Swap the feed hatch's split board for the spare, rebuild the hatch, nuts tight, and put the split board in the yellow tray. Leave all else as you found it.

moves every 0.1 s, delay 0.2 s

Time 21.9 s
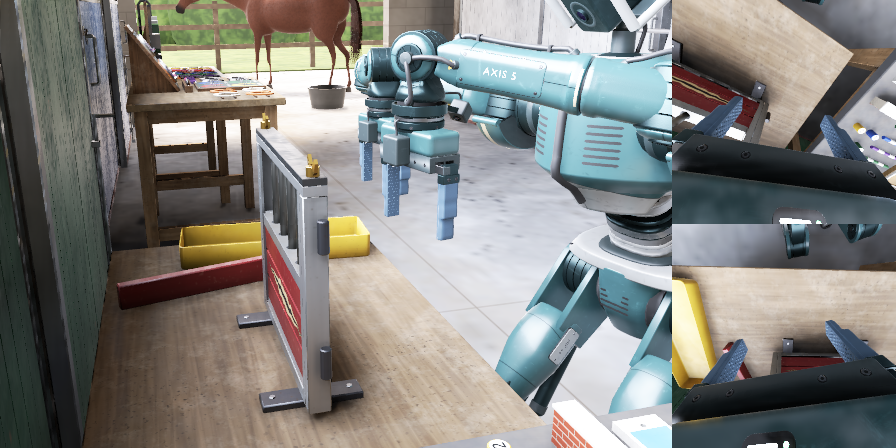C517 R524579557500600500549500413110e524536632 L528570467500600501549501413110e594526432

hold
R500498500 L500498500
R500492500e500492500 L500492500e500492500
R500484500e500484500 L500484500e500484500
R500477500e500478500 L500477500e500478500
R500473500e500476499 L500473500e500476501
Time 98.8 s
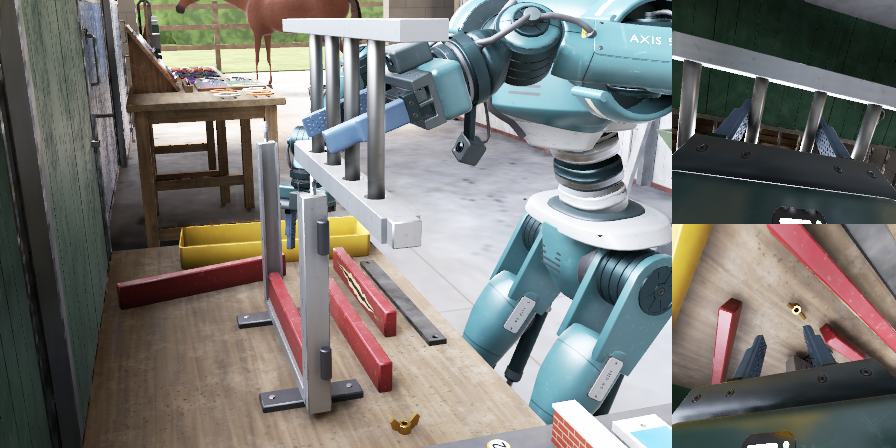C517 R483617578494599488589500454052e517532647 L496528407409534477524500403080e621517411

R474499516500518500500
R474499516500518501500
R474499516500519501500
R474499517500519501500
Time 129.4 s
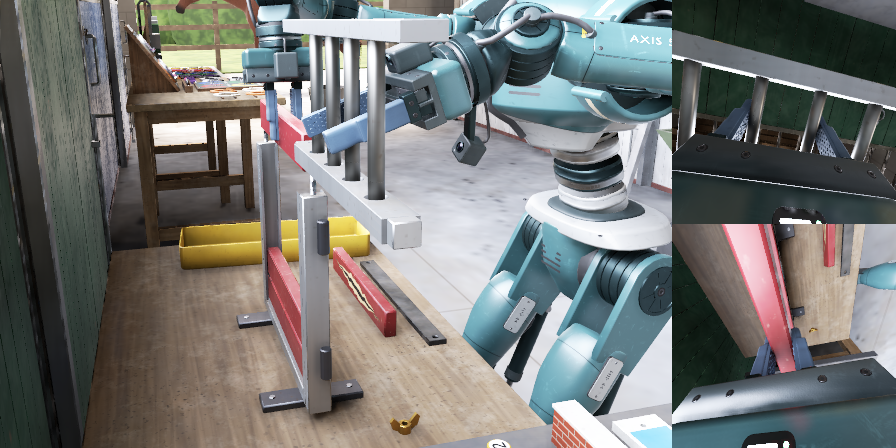C517 R484548503504599487597500526022e501504583 L496528407409534477524500403080e621517411

R501517501e499505502
R500510501
R500503501
hold
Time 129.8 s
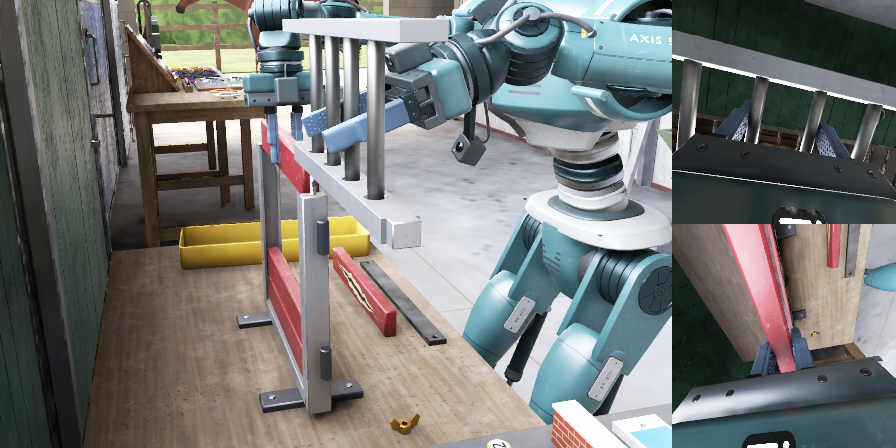C517 R484556504504599487597500525022e500508584 L496528407409534477524500403080e621517411

hold
hold
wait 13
R501518501
R501539501
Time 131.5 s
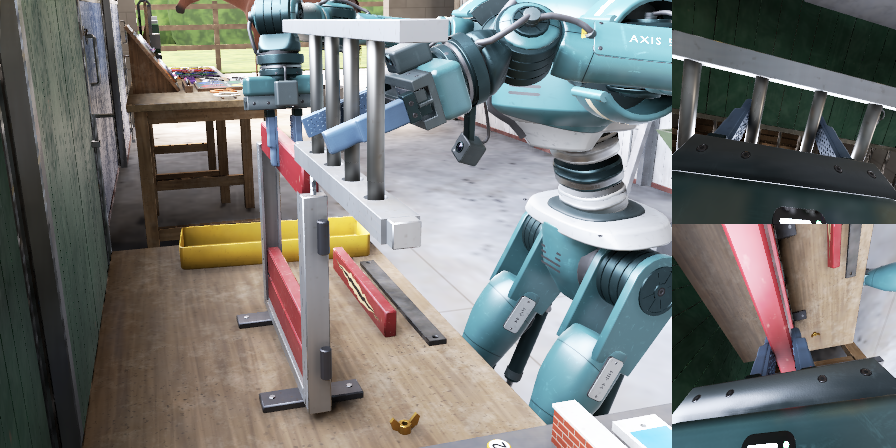C517 R484556503504599487597500526022e500508584 L496528407409534477524500403080e621517411

R501550501
R501548501
R501548501e500521498
R501548501
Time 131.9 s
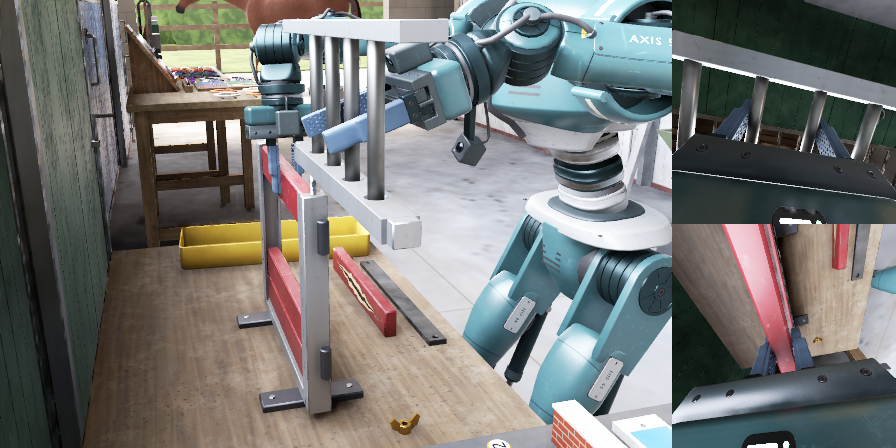C517 R484569503504599487597500525022e500516585 L496528407409534477524500403080e621517411

R501547501
R501544501
R501536501
R500525501
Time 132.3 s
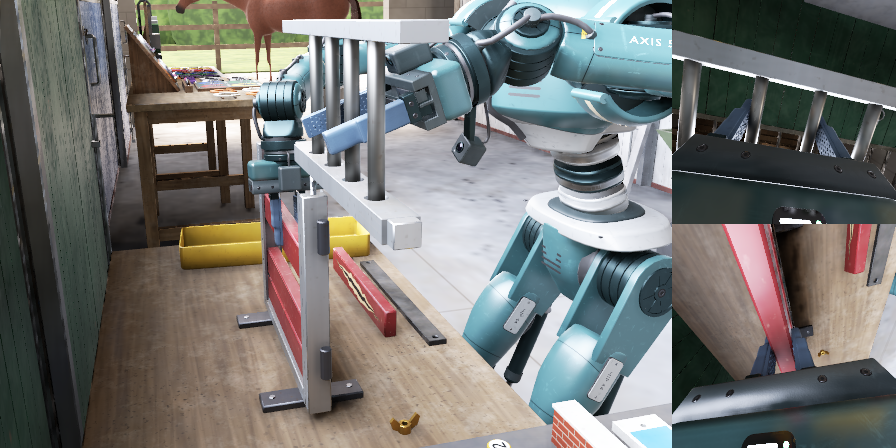C517 R484590503504599487597500525022e500526584 L496528407409534477524500403080e621518411

R501511501
R501503501
L501497501
hold
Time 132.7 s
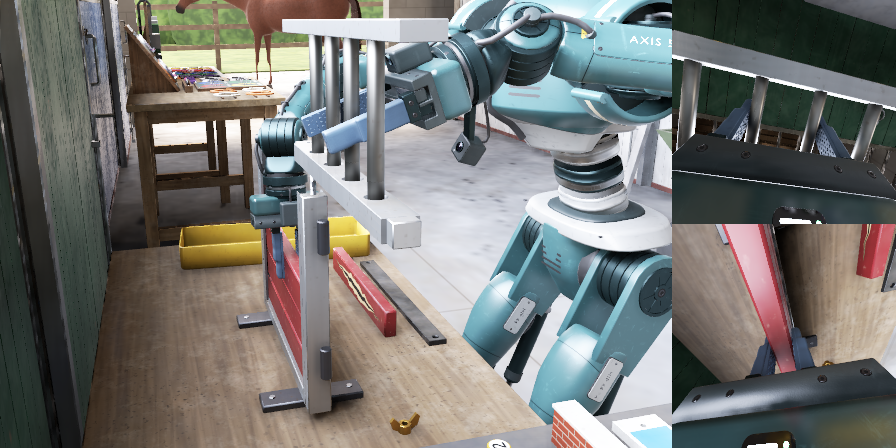C517 R484601503504599486597500525022e501532583 L496528407409534477524500403080e621518411

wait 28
R501501501500500500512
hold
hold
hold
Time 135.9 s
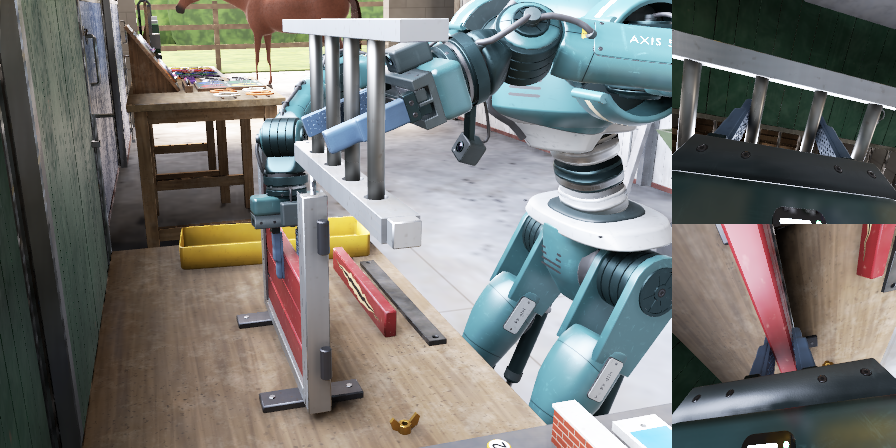C517 R484601504504599486597500525028e501532583 L496528407409534477524500403080e621518411

R500491500500500500511
R500474500e498484503
R506463504500500500508e496478510 L499497511
R519466512e495480521 L495498531
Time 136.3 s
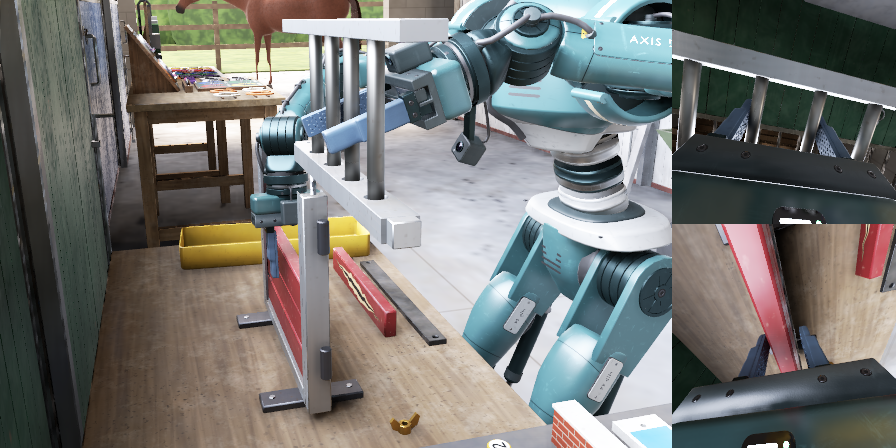C517 R484599503504599487597500525045e501532583 L496528407409534477524500403080e621518411

R532478521e495487528 L491499548
R541489528500500500500e496490532 L489497555
R544499533 L490497554e470497499
R543507536 L491498553e466495499
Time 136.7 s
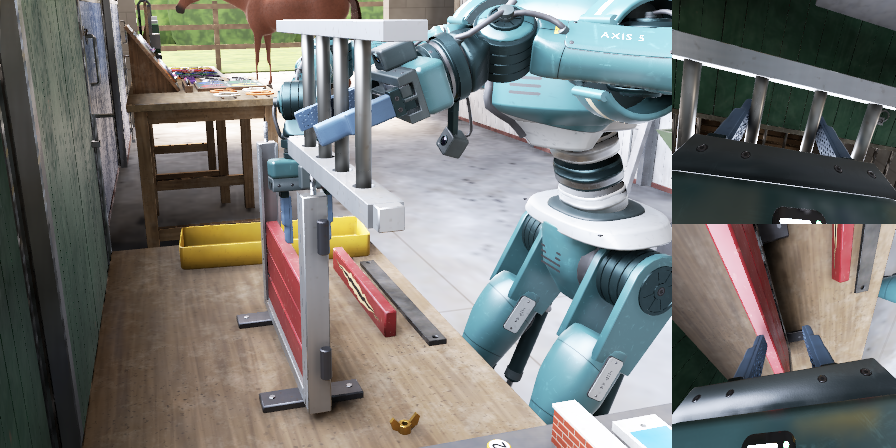C517 R493587509503599487597500525050e499524590 L493528420409534476525500403080e617517411

R539514539 L490498553
R535522541 L490499554
R530525542 L490498553
R528526542 L490498553e451496510
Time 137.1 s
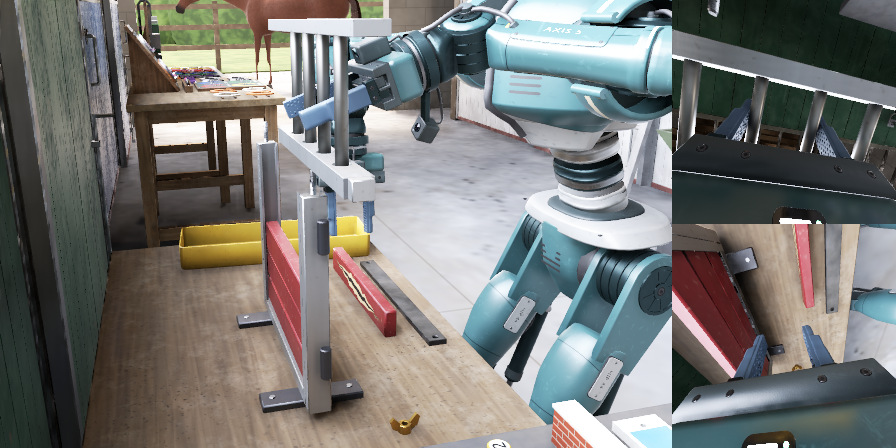C517 R510591525503599487597500525050e499523605 L489529442409534477525500403080e602516410

R528527543 L490499553e449493515
R528527543 L490498553
R528526543500500500500 L491498553
R527526542 L491497553
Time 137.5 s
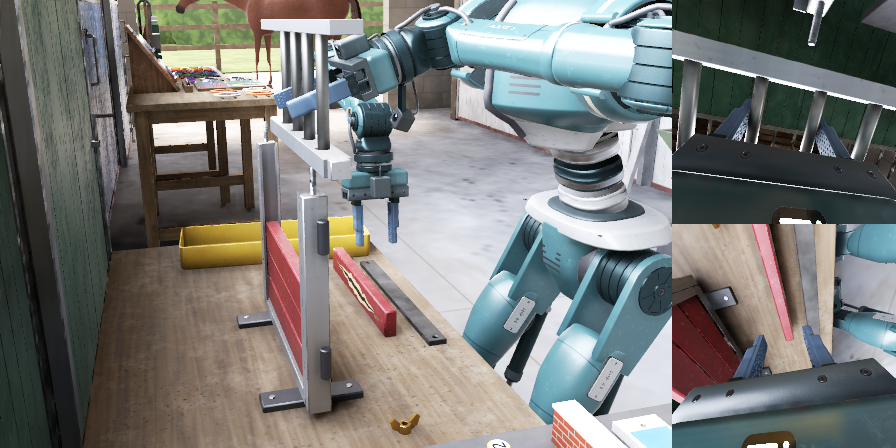C517 R521603543503599487597500525050e502529620 L485529464409535477525500403080e581514414

R523521535 L491499552e452495533
R512511519 L490499552e455494536
L490499552e458495540
R500500500 L491499552e462498542
